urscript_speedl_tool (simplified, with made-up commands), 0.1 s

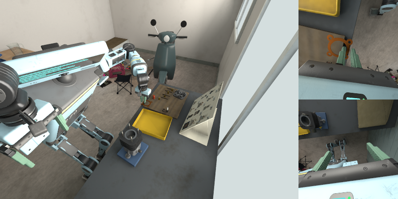R -291 358 205, 0 100 0, -33 0 -95, 110. L -43 720 775, 0 100 0, -89 0 45, 16. Base. Camera 1484, 0 67 74, 100 0 0

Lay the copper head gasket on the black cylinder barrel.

right: speedl(in_tool([0.000, 0.000, 0.000, 0.00, 0.00, 0.00]), a=5)
right: rq_move(0)
left: speedl(in_tool([-0.002, 0.004, 0.006, 0.00, 0.00, 0.00]), a=5)
left: rq_move(218)
set_base([0.000, 0.000, 0.00])
